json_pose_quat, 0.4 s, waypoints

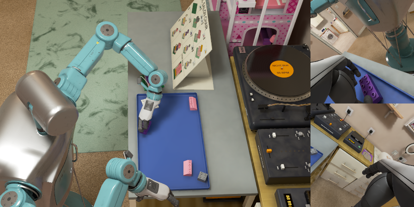R 533 -131 249, 0 0 -100, 100 0 0, 96, tips 15 -12 123, 21 106 124, 4 106 125. L 407 317 33, -1 0 -100, 17 99 0, 33, tips 15 -14 109, 15 -80 111, 6 -44 75. Base. Camera 614 -725 1500, -10 62 -78, 98 18 2
{"right": {"position": [0.533, -0.131, 0.249], "rotation": [0.000, -0.707, -0.707, 0.000], "gripper": 0.096, "thumb": [0.015, -0.012, 0.123], "index": [0.021, 0.106, 0.124], "middle": [0.004, 0.106, 0.125]}, "left": {"position": [0.407, 0.317, 0.033], "rotation": [0.003, -0.084, -0.996, 0.001], "gripper": 0.033, "thumb": [0.015, -0.014, 0.109], "index": [0.015, -0.080, 0.111], "middle": [0.006, -0.044, 0.075]}, "base": [0.000, 0.000, 0.000]}

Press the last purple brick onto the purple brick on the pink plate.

{"left": {"position": [0.406, 0.317, 0.022], "thumb": [0.015, -0.014, 0.110], "index": [0.015, -0.081, 0.111], "middle": [0.006, -0.043, 0.074]}}
